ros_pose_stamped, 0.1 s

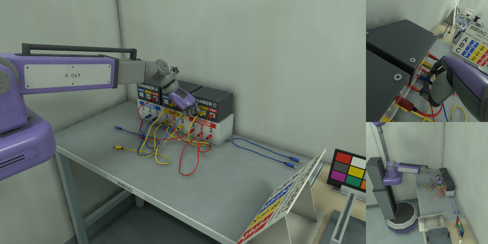R 710 -39 886, 27 14 -95, 20 -98 -9, 0, tips 19 36 104, 19 58 104, 7 32 73, -8 29 66, -17 31 58. Base. Camera -87 -808 1423, 62 63 -46, 71 -71 -2
pose: {position: {x: 0.7100, y: -0.0394, z: 0.8864}, orientation: {x: -0.984, y: -0.091, z: -0.143, w: 0.059}}
gripper: {position: 0.0000}
thumb: {thumb_x: 0.0188, thumb_y: 0.0359, thumb_z: 0.1041}
index: {index_x: 0.0190, index_y: 0.0581, index_z: 0.1037}
middle: {middle_x: 0.0070, middle_y: 0.0324, middle_z: 0.0728}
ring: {ring_x: -0.0078, ring_y: 0.0294, ring_z: 0.0656}
little: {little_x: -0.0172, little_y: 0.0306, little_z: 0.0585}
base: {forward: 0.0000, left: 0.0000, turn_left: 0.000}

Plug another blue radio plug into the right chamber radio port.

pose: {position: {x: 0.7168, y: -0.0383, z: 0.8866}, orientation: {x: -0.984, y: -0.091, z: -0.143, w: 0.059}}
thumb: {thumb_x: 0.0188, thumb_y: 0.0459, thumb_z: 0.0986}
index: {index_x: 0.0210, index_y: 0.0476, index_z: 0.0972}
middle: {middle_x: 0.0070, middle_y: 0.0324, middle_z: 0.0709}
ring: {ring_x: -0.0079, ring_y: 0.0294, ring_z: 0.0633}
little: {little_x: -0.0162, little_y: 0.0307, little_z: 0.0577}
base: {forward: 0.0002, left: 0.0001, turn_left: 0.000}
